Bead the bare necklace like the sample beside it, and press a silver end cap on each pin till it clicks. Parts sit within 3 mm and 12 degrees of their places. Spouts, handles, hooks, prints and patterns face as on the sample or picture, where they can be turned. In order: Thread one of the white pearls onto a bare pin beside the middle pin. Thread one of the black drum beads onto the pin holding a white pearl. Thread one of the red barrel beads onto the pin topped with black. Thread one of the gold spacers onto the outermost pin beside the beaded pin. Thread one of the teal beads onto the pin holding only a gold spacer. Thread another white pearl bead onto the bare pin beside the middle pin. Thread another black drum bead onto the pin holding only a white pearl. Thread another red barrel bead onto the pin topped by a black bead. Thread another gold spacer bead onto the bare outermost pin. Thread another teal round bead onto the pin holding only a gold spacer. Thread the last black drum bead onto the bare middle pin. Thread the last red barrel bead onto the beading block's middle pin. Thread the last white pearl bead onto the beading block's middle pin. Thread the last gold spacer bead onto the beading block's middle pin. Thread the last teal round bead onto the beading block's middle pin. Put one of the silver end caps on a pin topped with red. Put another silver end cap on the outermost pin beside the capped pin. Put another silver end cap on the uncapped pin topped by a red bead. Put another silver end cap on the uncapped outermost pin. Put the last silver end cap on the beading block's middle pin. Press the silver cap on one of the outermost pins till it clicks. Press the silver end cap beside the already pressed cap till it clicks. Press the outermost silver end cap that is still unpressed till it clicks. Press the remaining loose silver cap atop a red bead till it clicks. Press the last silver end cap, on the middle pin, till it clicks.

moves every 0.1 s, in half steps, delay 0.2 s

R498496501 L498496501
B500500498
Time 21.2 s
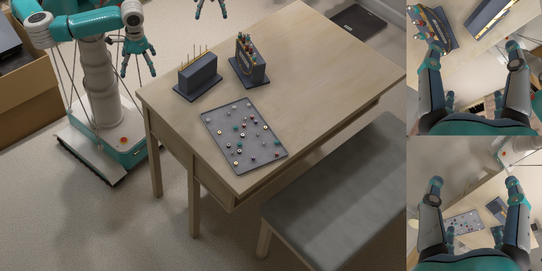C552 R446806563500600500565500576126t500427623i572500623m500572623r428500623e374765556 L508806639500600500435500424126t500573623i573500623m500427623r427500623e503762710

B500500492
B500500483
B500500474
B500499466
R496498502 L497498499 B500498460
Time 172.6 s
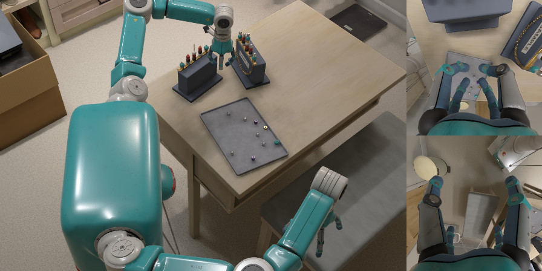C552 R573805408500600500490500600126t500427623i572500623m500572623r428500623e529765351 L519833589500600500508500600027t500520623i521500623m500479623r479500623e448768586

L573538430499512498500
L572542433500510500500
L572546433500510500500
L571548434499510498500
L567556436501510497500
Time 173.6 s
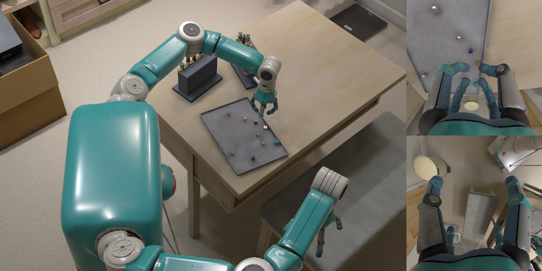C552 R574806408500600500491500600126t500427623i572500623m500572623r428500623e529765351 L557860555499600500527500596027t500520623i521500623m500479623r479500623e489790574

L499512498500502500500
L500502500
hold
hold
hold
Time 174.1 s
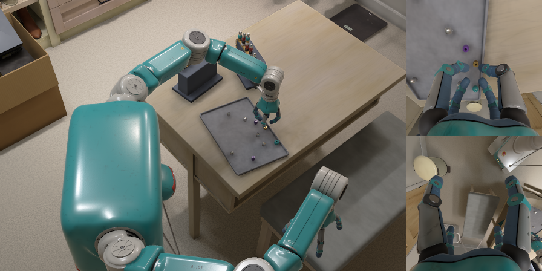C552 R573805408500600500491500600126t500427623i572500623m500572623r428500623e529765351 L559867552499600500531500595027t500520623i521500623m500479623r479500623e492794571

L500520500t500498499i498500499m500501499r502500499
L502540499t500495498i493500497m500507497r507500497
L499542498t500499500i499500500m500501500r501500500
L496526497t500497499i496500499m500504499r504500499
L495516498t500495498i492500497m500508497r508500497
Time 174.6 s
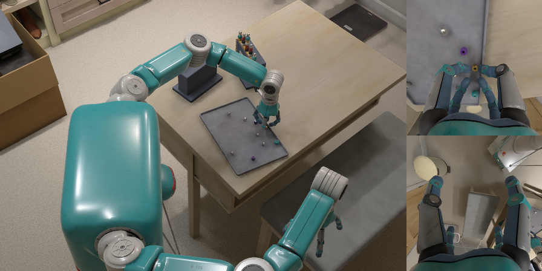C552 R574806408500600500490500600126t500427623i572500623m500572623r428500623e529765351 L560874552499600500531500595021t500517622i517500622m500483621r483500621e493798570

L493512499t500500501i500500501m500500501r500500501
L491506495t500500501i500500501m500500501r500500501
L488500493t500503502i504500503m500496503r496500503
L486498493t500498499i498500499m500502499r502500499
L487498495t500495498i494500497m500506497r506500497
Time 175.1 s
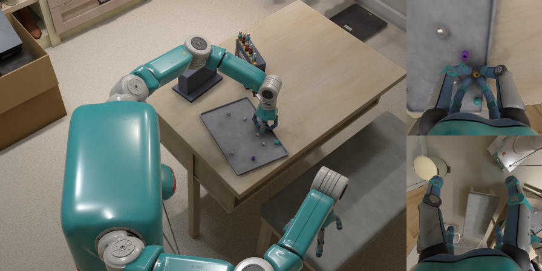C552 R574806408500600500490500600126t500427623i572500623m500572623r428500623e529765351 L558877552499600500531500595018t500516623i515500622m500485622r485500622e493799570

L490498498t500497499i495500498m500505498r505500498
Li498500500m500501500r502500500
hold
Lt500501500i501500500m500499501r499500500
Li501500500m500499501r499500500
Lt500502501i503500501m500497501r497500501
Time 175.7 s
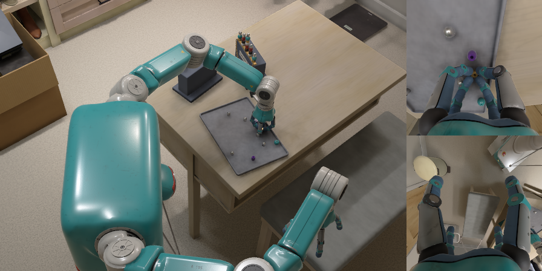C552 R573805408500600500490500600126t500427623i572500623m500572623r428500623e529765351 L556877551500600500531500595012t500513622i512500621m500488621r488500621e491799571

L496496497t500504501i505500501m500495501r495500501
Lt500506502i507500502m500493502r493500502
Lt500505501m500494501
L500498500
L501498502
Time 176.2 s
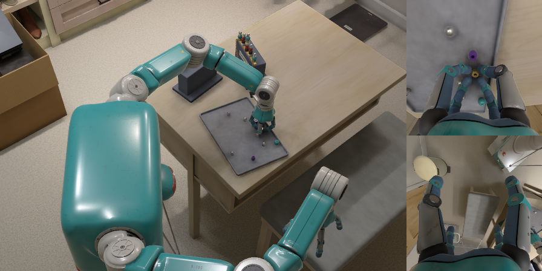C552 R573805408500600500490500600126t500427623i572500623m500572623r428500623e529765351 L556877550500600500531500595021t500518623i517500622m500483622r483500622e491799571

L505498502
L509496505
L506496504
hold
hold
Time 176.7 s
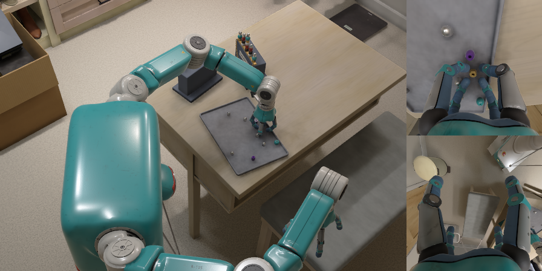C552 R573805408500600500490500600126t500427623i572500623m500572623r428500623e529765351 L557877551499600500531500595028t500520623i520500623m500480623r480500623e492799570

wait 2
L493498499t500494500i495500500m500505500r505500500
L488498497
Lt500494500i494500500r506500500
L495498498t500494500i494500500m500505500r506500500
Lt500494500i494500500m500505500r506500500
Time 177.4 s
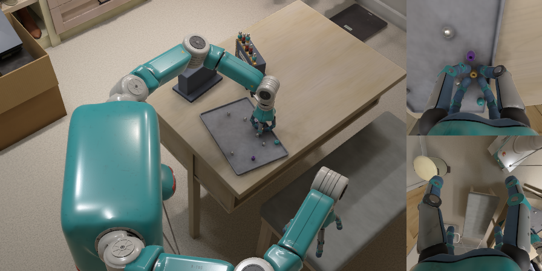C552 R573805408500600500490500600126t500427623i572500623m500572623r428500623e529765351 L556877551500600500531500595018t500515623i516500624m500484623r484500623e491799571

Lt500494500i494500500m500505500r506500500
Lt500497499i497500499m500502499r503500499
Lt500496497i493500496m500506497r507500496
Lt500494496i490500494m500510495r510500494
hold
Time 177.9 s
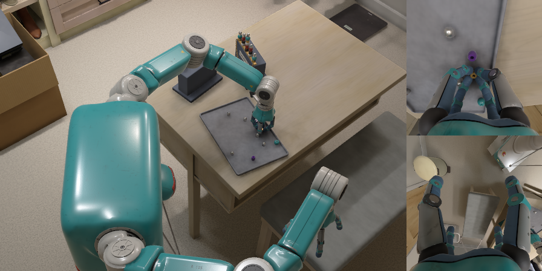C552 R573805408500600500490500600126t500427623i572500623m500572623r428500623e529765351 L556877551500600500531500595011t500510624i512500624m500486624r488500624e491799571

Lt500495497
hold
hold
Lm500508496
hold
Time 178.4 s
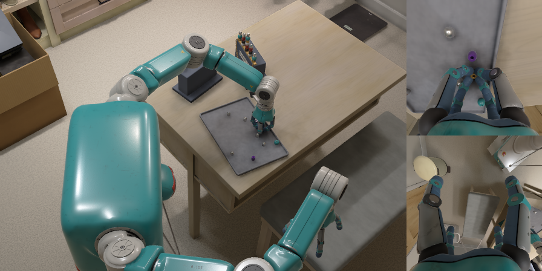C552 R573805408500600500490500600126t500427623i572500623m500572623r428500623e529765351 L556877551500600500531500595009t500510623i511500623m500487623r489500623e491799571

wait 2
L498494501
L498482501
L498466501
L495446503502498499500
L489430510502494499500
L475420523500492500500e470450525
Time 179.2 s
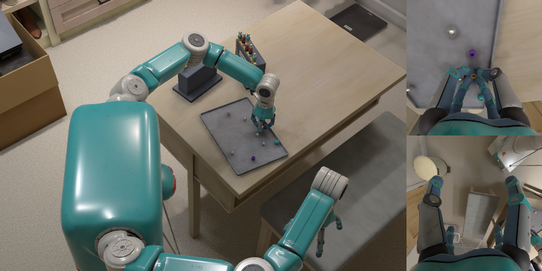C552 R573805408500600500490500600126t500427623i572500623m500572623r428500623e529765351 L556873551500600500531500595009t500510623i511500623m500487623r489500623e491797572

L460416537498492501500
L448420549500490500500
L442426556500490500500
L438434560500492500500
L436442561498492501500
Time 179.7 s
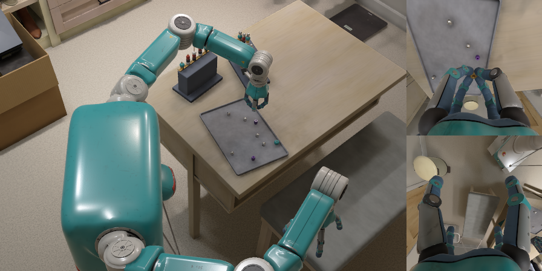C552 R573805408500600500490500600126t500427623i572500623m500572623r428500623e529765351 L545850562500600500522500597009t500510623i511500623m500487623r489500623e477782581

L432444563498492501500
L432448563500492500500
L431450565501492502500
L432454567501492502500
L430456568500492500500
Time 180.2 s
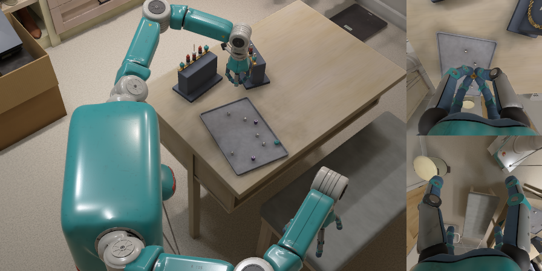C552 R573805408500600500490500600126t500427623i572500623m500572623r428500623e529765351 L530837577500600500516500599009t500510623i511500623m500487623r489500623e460773585

L430458568500492500500
L428460569500490500500
L428464569500490500500
L428466569500492500500
L429468571500492500500
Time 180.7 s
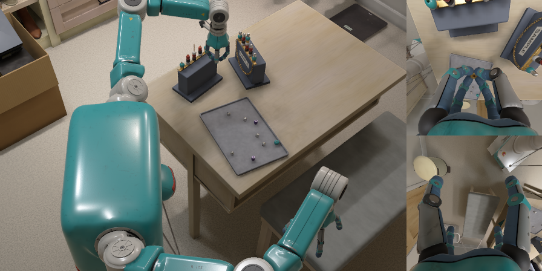C552 R573805408500600500490500600126t500427623i572500623m500572623r428500623e529765351 L511827595500600500507500600009t500510623i511500623m500487623r489500623e441764585

L435474564500492500500
L443480553501492502500
L457488540501492502500
L472494529500492500500
L483498517500492500500
